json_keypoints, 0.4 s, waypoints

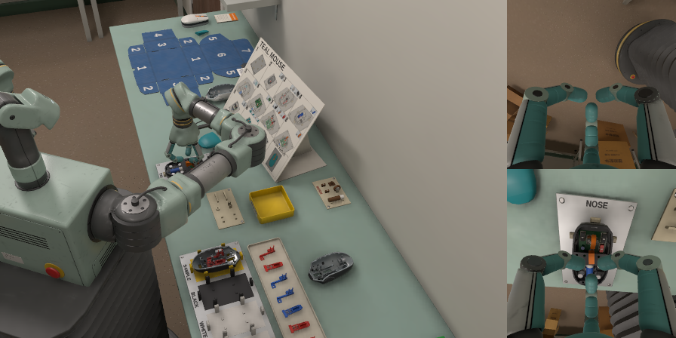R 521 -105 59, 0 0 -100, -98 -20 0, 21, tips 0 -18 133, 16 9 133, -17 10 133. L 373 374 132, 0 -1 -100, -8 -100 1, 14, tips 0 15 132, 13 -8 132, -13 -7 133. Base. Camera -549 -645 1175, 69 20 -70, 30 -95 1
{"right": {"points": [521.2, -105.1, 179.5, 541.4, -100.9, 59.5, 501.1, -109.2, 59.5], "thumb": [0.0, -18.5, 132.6], "index": [15.7, 8.9, 132.8], "middle": [-16.7, 9.5, 132.7]}, "left": {"points": [372.9, 374.6, 251.7, 371.4, 356.9, 131.8, 374.0, 391.2, 131.6], "thumb": [0.0, 15.4, 132.2], "index": [13.4, -7.6, 132.1], "middle": [-12.9, -7.3, 132.6]}, "base": [0.0, 0.0, 0.000]}

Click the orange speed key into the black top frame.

{"right": {"points": [519.2, -102.6, 177.1, 539.1, -98.2, 57.1, 499.0, -107.0, 57.1], "index": [16.5, 9.7, 133.0], "middle": [-16.6, 9.9, 132.7]}, "left": {"points": [372.9, 374.6, 251.7, 371.4, 356.8, 131.8, 374.1, 391.2, 131.6], "index": [13.5, -7.5, 132.1], "middle": [-13.1, -7.3, 132.2]}, "base": [-0.1, -0.1, 0.000]}
